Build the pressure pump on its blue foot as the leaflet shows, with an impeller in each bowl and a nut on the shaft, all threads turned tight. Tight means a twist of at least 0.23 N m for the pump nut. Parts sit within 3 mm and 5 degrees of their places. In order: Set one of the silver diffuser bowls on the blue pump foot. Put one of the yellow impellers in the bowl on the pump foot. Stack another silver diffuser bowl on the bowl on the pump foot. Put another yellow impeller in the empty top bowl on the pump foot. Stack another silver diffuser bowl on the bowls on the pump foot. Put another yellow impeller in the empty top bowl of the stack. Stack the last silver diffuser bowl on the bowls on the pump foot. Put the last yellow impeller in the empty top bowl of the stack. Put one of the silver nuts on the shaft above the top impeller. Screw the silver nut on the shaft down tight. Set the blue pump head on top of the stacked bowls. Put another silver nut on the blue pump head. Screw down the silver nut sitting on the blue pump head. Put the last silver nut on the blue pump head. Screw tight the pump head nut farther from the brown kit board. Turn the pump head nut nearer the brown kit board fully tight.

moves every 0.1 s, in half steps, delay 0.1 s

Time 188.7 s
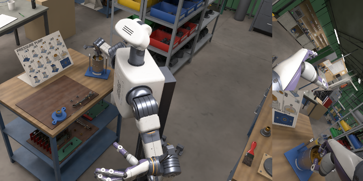C539 R456790693508600502475500597012t521528606i518566607m507544574r490540566l479539560e524756618 L498681381410485540541497591096t515512623i521394624m504394625r487393622l472396602e557765419

R541500497
R533502509
R520504547i498495500
R493498553i499495499
R480500521i500499500
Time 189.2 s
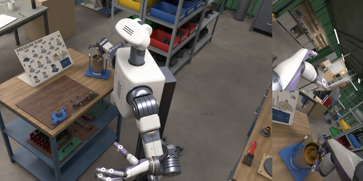C539 R462790698509600502475500597014t518527606i517567608m507544574r490540566l479539560e525755619 L499681382410484540541497591096t515512623i521394624m504394625r487393622l472396602e557765419

R477502492
R473500485t501501501
R470500490t504500501
R466500501t507499502
R467502498t508499501
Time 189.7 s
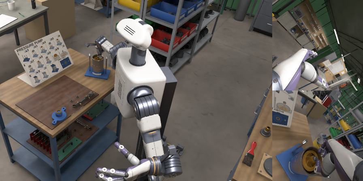C539 R459789700509600502476500597012t510528606i517566608m507544574r490540566l479539560e522754621 L500681382410484540541498591096t515512623i521394624m504394625r487393622l472396602e557765419

R477504480
R490508472t513501500
R501504477t515499500
R501500485t517498501
R502498494t513500500
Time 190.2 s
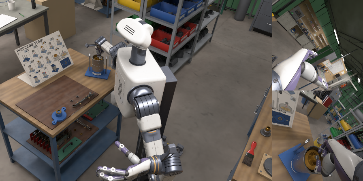C539 R458790697508600502475500597013t514527606i517566608m507544574r490540566l479539560e523755619 L499681383410484540541498591096t515512623i521394624m504394625r487393622l472396602e557765419

Rt501500500
Rt495500500
Rt493500500
Rt495500500
hold
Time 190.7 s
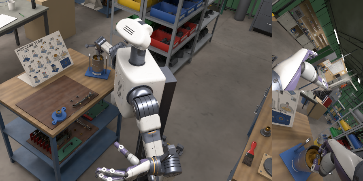C539 R458790697509600502475500597013t519528606i517566608m507544574r490540566l479539560e523756619 L499681382410485540541498591096t515512623i521394624m504394625r487393622l472396602e557765419

R499498497
R499500497
hold
R500500500
hold
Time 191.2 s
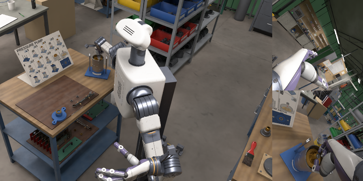C539 R458789696509600502475500597013t517528606i517566608m507544574r490540566l479539560e523756619 L499681382410485540541497591096t515512623i521394624m504394625r487393622l472396602e557765419

hold
R489500496
R480500491
R487500477
R502500467e519504487
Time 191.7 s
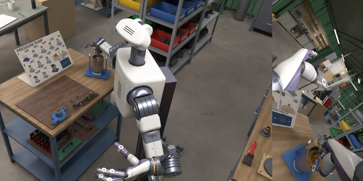C539 R456789695509600502475500597013t517528606i517566608m507544574r490540566l479539560e522756619 L499681382410485540541497591096t515512623i521394624m504394625r487393622l472396602e557765419

R512500483
R515500507
R525502515i500495498
R530502510
R534502499i500495498
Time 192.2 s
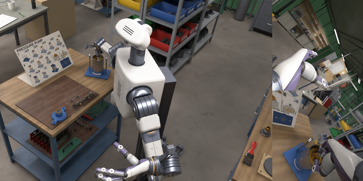C539 R458789694508600503475500597015t517527606i517570609m507544574r490540566l479539560e524756618 L498681382410485540541497591096t515512623i521394624m504394625r487393622l472396602e557765419

R530502493
R507500523i500494498
R486500554i500495498
R477500543500498500500i500499500
R483502507i499502501
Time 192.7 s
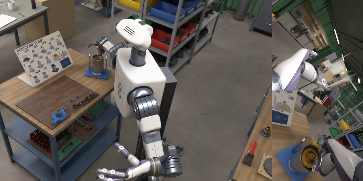C539 R460789700509600502475500597013t516526607i518564606m507544574r490540566l479539560e524754620 L499681381410484540541497591096t515512623i521394624m504394625r487393622l472396602e557765419

R480500489t502502499
R474500489i500502501
R467500498t506501499
R463498503
R472498489
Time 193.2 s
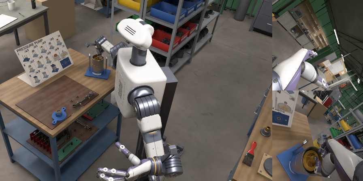C539 R458789699509600502475500597014t509527607i518566608m507544574r490540566l479539560e522754621 L500681382410484540541498591096t515512623i521394624m504394625r487393622l472396602e557765419

R484500473t514502499
R494500475t516501498
R499498483t517499499
R496496486t517497500
Rt509500499
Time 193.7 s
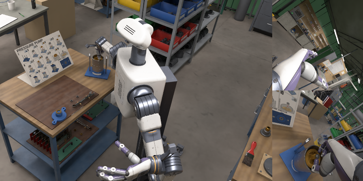C539 R458789697508600502474500597012t521528605i518566608m507544574r490540566l479539560e523755619 L499681382410484540541498591096t515512623i521394624m504394625r487393622l472396602e557765419

Rt497499501
Rt493499501
Rt492500501
hold
R499498497500496500500
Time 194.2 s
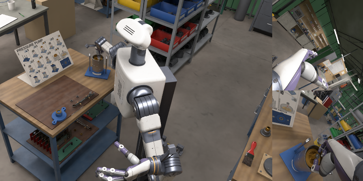C539 R458789697509600502475500597013t519527606i518566608m507544574r490540566l479539560e524755619 L499681382410485540541498591096t515512623i521394624m504394625r487393622l472396602e557765419

R497498497500474500500
R498498499500446500500
R501498503500420500500
R501500503500404500500
R500500500499400502500
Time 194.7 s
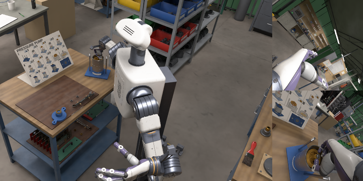C539 R458789696508600505437501578013t518528606i518566608m507544574r490540566l479539560e530751621 L499681382410485540541497591096t515512623i521394624m504394625r487393622l472396602e557765419

R498498499499400502500
R497498501499400502500
R497500501499400502500e463472541
R497500501499408502500
R498500499499422502500
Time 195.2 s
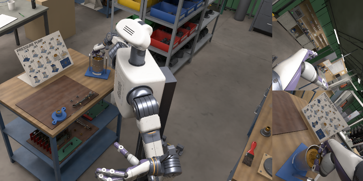C539 R457789696500600509400500501013t518528606i518566608m507544574r490540566l479539560e532738630 L499681382410484540541497591096t515512623i521394624m504394625r487393622l472396602e557765419

R498498499500450500500
hold
hold
hold
R502500501500500500500
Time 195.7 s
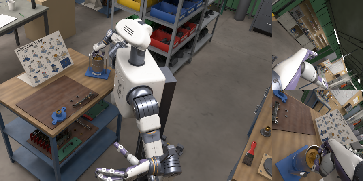C539 R457789696498600509404500472013t518528606i518566608m507544574r490540566l479539560e525736635 L499681382410485540541497591096t515512623i521394624m504394625r487393622l472396602e557765419

hold
hold
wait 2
R502502501
hold
hold
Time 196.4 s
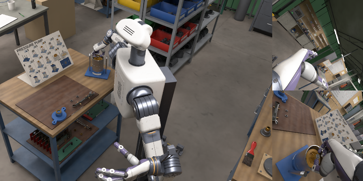C539 R457789696497600509404500472013t518528606i518566608m507544574r490540566l479539560e525736635 L499681382410485540541497591096t515512623i521394624m504394625r487393622l472396602e557765419

hold
Rt500505500i500495500
hold
Ri501495500
Ri501495500
Rt500497500i501495500
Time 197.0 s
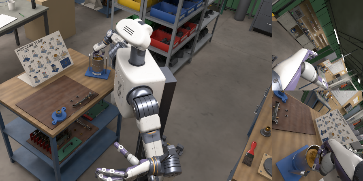C539 R457789696497600509404500472006t518532606i518562608m507544574r490540566l479539560e525736635 L499681382410485540541497591096t515512623i521394624m504394625r487393622l472396602e557765419

Rt500502498i500495497m500500499l500500499
Rt501509495i502490493m500500497r500500498l500500497
Rt502516492i503485490r500500497
Rm500500497
Rt501517492i503482490m500500497r500500497l501501498
